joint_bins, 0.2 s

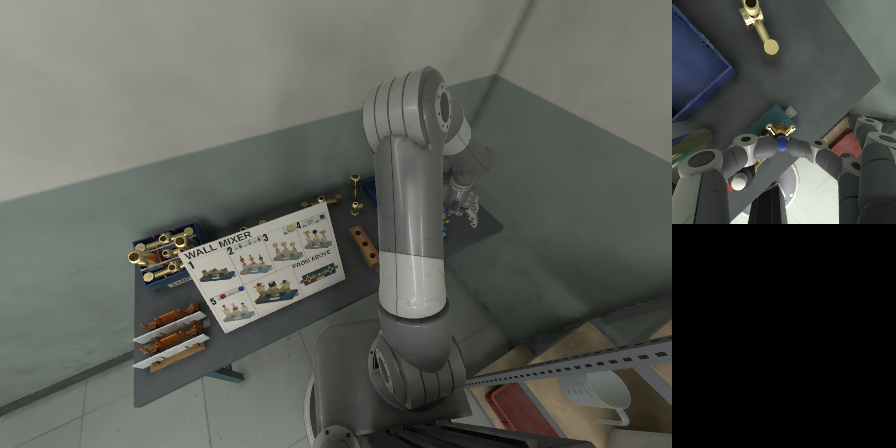R joints -9 38 -52 112 36 42 35, 522 -322 135, 16 -19 -97, -45 -89 10, 10, tips 0 -20 158, 30 93 177, 0 13 160, -30 93 177. Torso joints 810. Camera 13 147 821, 59 -8 -80, -13 -99 0

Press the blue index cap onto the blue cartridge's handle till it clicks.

129 129 130 129 131 125 127 0 128 128 128 128 129 127 128 128 128 128 129 127 128
